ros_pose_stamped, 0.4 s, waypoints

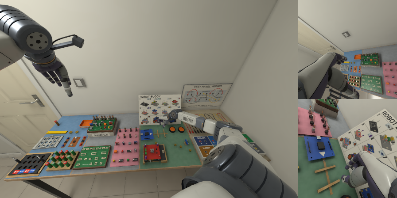R 526 -512 80, 0 1 -100, 99 17 0, 10, tips 15 29 124, 15 65 126, 6 44 74, -10 40 66, -21 39 59. L 613 -8 589, 0 0 -100, -100 0 0, 96, tips 15 12 123, 21 -106 124, 4 -106 125, -13 -107 122, -28 -104 102. Base. Camera 120 -53 788, 65 -50 -57, -61 -80 0
right_pose: {position: {x: 0.5260, y: -0.5121, z: 0.0795}, orientation: {x: -0.644, y: -0.765, z: -0.004, w: 0.002}}
right_gripper: {position: 0.0100}
right_thumb: {thumb_x: 0.0149, thumb_y: 0.0292, thumb_z: 0.1244}
right_index: {index_x: 0.0153, index_y: 0.0647, index_z: 0.1256}
right_middle: {middle_x: 0.0062, middle_y: 0.0437, middle_z: 0.0741}
right_ring: {ring_x: -0.0098, ring_y: 0.0401, ring_z: 0.0660}
right_little: {little_x: -0.0215, little_y: 0.0390, little_z: 0.0593}
left_pose: {position: {x: 0.6133, y: -0.0076, z: 0.5893}, orientation: {x: 0.708, y: -0.707, z: 0.000, w: 0.000}}
left_gripper: {position: 0.0960}
left_thumb: {thumb_x: 0.0151, thumb_y: 0.0120, thumb_z: 0.1231}
left_index: {index_x: 0.0211, index_y: -0.1057, index_z: 0.1242}
left_middle: {middle_x: 0.0040, middle_y: -0.1062, middle_z: 0.1253}
left_ring: {ring_x: -0.0125, ring_y: -0.1069, ring_z: 0.1215}
left_little: {little_x: -0.0281, little_y: -0.1044, little_z: 0.1022}
base: {forward: 0.0000, left: 0.0000, turn_left: 0.000}

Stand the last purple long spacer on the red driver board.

right_pose: {position: {x: 0.5450, y: -0.5535, z: 0.0502}, orientation: {x: -0.662, y: -0.749, z: -0.001, w: 0.001}}
right_thumb: {thumb_x: 0.0149, thumb_y: 0.0290, thumb_z: 0.1241}
right_index: {index_x: 0.0151, index_y: 0.0649, index_z: 0.1256}
right_middle: {middle_x: 0.0066, middle_y: 0.0438, middle_z: 0.0746}
right_ring: {ring_x: -0.0098, ring_y: 0.0400, ring_z: 0.0654}
right_little: {little_x: -0.0207, little_y: 0.0389, little_z: 0.0591}
left_pose: {position: {x: 0.6134, y: -0.0075, z: 0.5892}, orientation: {x: 0.707, y: -0.707, z: 0.000, w: 0.001}}
base: {forward: 0.0001, left: 0.0001, turn_left: 0.000}
